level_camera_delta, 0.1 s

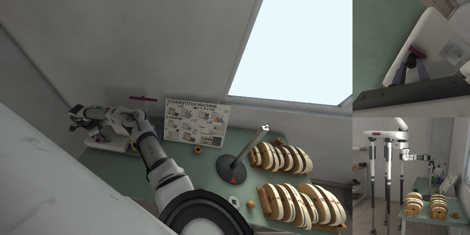R -476 621 432, 1 100 5, -59 -3 81, 28. Base. Head 29 46. Camera 1480, 0 72 70, 100 0 0

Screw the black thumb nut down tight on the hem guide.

R500500500500467498515 B500500500
